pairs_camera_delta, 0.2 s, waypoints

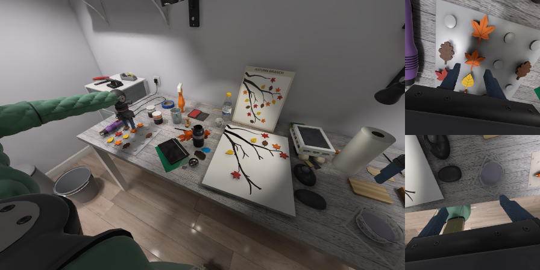R 561 137 385, 0 76 65, 93 23 -27, 110. L -484 -58 942, 0 75 66, 93 25 -29, 51. Base. Head 21 41. Camera 1398, 0 -75 -66

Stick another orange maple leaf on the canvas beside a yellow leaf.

R: position x=+0 y=+0 z=+0 | L: position x=+1 y=+14 z=+12 | base forward=+0 left=+0 turn_left=+0.0
